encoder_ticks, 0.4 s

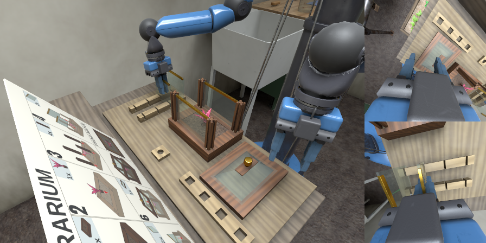R joints 28 3 84 13 -93 -115, 413 -335 84, 1 24 -97, 100 -5 0, 9. L joints -8 -1 107 -6 -97 30, 464 184 188, 18 8 -98, 40 -92 0, 51. Torso joints 831. Base. Camera 809 249 540, -48 -57 -67, -76 65 -2
2363,2084,3001,2192,991,738,9,1958,2041,3269,1982,943,2391,51,831,0,0,2048

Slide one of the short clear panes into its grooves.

2363,2081,3027,2192,969,743,0,1958,2041,3269,1982,943,2390,51,831,0,0,2048
